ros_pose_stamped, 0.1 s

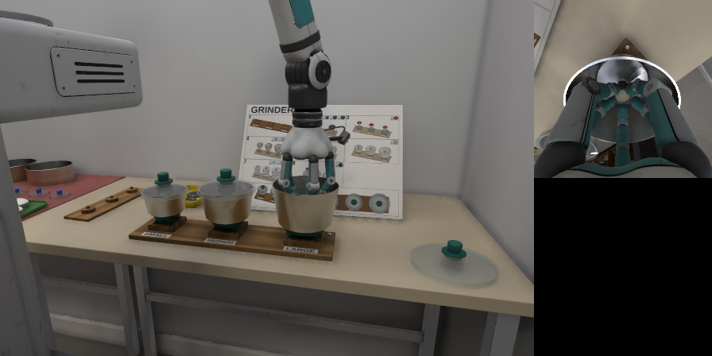R 446 -283 109, 0 0 -100, -98 20 0, 26, tips 0 -20 146, 18 -6 146, 12 17 146, -13 17 146, -20 -7 146. Base. Camera -237 -368 346, 93 23 -27, 24 -97 -1
pose: {position: {x: 0.4461, y: -0.2830, z: 0.1093}, orientation: {x: 0.631, y: -0.776, z: -0.002, w: 0.001}}
gripper: {position: 0.0255}
thumb: {thumb_x: 0.0000, thumb_y: -0.0202, thumb_z: 0.1458}
index: {index_x: 0.0183, index_y: -0.0061, index_z: 0.1459}
middle: {middle_x: 0.0121, middle_y: 0.0168, middle_z: 0.1458}
ring: {ring_x: -0.0132, ring_y: 0.0168, ring_z: 0.1462}
little: {little_x: -0.0198, little_y: -0.0065, little_z: 0.1465}
base: {forward: 0.0000, left: 0.0000, turn_left: 0.000}

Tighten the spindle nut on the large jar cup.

pose: {position: {x: 0.4463, y: -0.2827, z: 0.1106}, orientation: {x: 0.781, y: -0.625, z: -0.003, w: 0.001}}
gripper: {position: 0.0321}
thumb: {thumb_x: 0.0000, thumb_y: -0.0238, thumb_z: 0.1462}
index: {index_x: 0.0233, index_y: -0.0081, index_z: 0.1459}
middle: {middle_x: 0.0139, middle_y: 0.0195, middle_z: 0.1462}
ring: {ring_x: -0.0143, ring_y: 0.0199, ring_z: 0.1466}
little: {little_x: -0.0230, little_y: -0.0076, little_z: 0.1468}
base: {forward: 0.0000, left: 0.0001, turn_left: 0.000}
